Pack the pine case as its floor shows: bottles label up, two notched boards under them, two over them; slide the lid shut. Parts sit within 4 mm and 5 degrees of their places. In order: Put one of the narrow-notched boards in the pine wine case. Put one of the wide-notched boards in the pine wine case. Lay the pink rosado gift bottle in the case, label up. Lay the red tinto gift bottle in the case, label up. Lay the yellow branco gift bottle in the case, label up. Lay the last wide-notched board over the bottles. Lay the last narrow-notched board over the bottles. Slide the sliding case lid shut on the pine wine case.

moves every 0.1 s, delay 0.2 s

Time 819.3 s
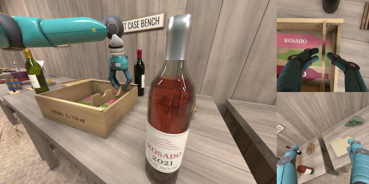C520 R581436208544542580568543440126t500425646i512574647m488574647e590468126 L474533361501596527594509466021t500520645i512481647m488481647e402484327 E544521

Lt500496500i500506500m500505500
L500501500
Lt500496500i500506500m500506500
L499502500t500496501i500506500m500506500
Lt500496501i500506500m500506500
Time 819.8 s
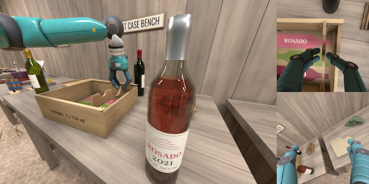C520 R581436208544542580568543440126t500425646i512574647m488574647e590468126 L474533361501596527594509466014t500517645i512486647m488485647e402484327 E544521

L500501500t500495500i500506500m500506500
Lt500500499i500506499m500506499
Lt500495498i500504498m500502499
Lt500489495i500508496m500506497
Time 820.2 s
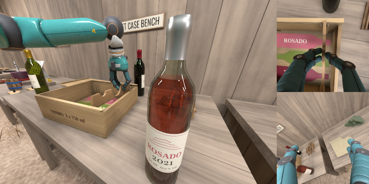C520 R581436208544542580568543440126t500425646i512574647m488574647e590468126 L474533361501596527594508466005t500514646i512491648m488492647e401484327 E544521

Lt500482492i500511494m500510495
Lt500482492i500512494m500511495
hold
Li500513494m500511495
hold
L499498501
L499497501501500500500
L499495501502501499500
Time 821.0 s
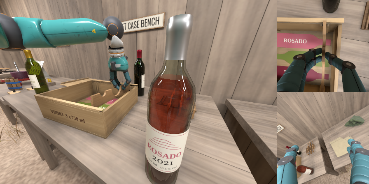C520 R581436208544542580568543440126t500425646i512574647m488574647e590468126 L474534361501596527594508466002t500512645i512492647m488493646e401484327 E544521

L500494500
L500495500501500499500
L500496500501500499500
hold
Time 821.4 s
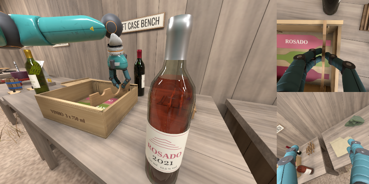C520 R581436208544542580568543440126t500425646i512574647m488574647e590468126 L474531362502596529594508466002t500512645i512492647m488493646e401483327 E544521

hold
hold
L500501501502500500500
L501503501503500499500
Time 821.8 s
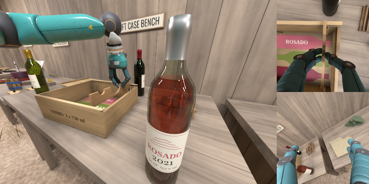C520 R581436208544542580568543440126t500425646i512574647m488574647e590468126 L474531362503596529594508466002t500512645i512492647m488493646e400482327 E544521

L500507501504500498500
L500511501504500498500
L500514501
L500515501501500500500
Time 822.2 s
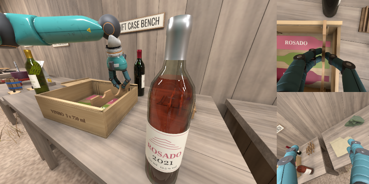C520 R581436208544542580568543440126t500425646i512574647m488574647e590468126 L474533362504594534594508466002t500512645i512492647m488493646e399483326 E544521

L500514501
L501512500
L500508500
L500503500
